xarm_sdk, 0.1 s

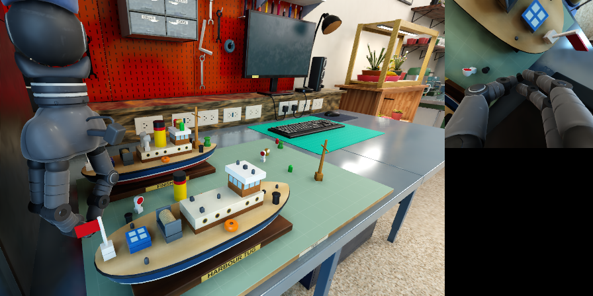R 649 131 940, -7 2 -100, -72 69 7, 2, tips 0 -14 176, 15 15 178, -15 5 176. Camera 300 76 1174, 82 -44 -36, -47 -88 3
arm.set_servo_cartesian([648.5, 130.8, 939.8, 176.3, -1.9, -133.8])
arm.set_gripper_position(10)
arm.move_thumb(0.0, -14.1, 175.7)
arm.move_index(15.2, 15.5, 178.3)
arm.move_middle(-15.2, 5.0, 175.8)

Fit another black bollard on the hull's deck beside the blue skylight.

arm.set_servo_cartesian([632.1, 106.4, 966.2, 175.7, -2.2, -149.6])
arm.set_gripper_position(0)
arm.move_thumb(0.0, -10.1, 173.5)
arm.move_index(15.2, 9.3, 176.1)
arm.move_middle(-15.2, 5.3, 175.9)
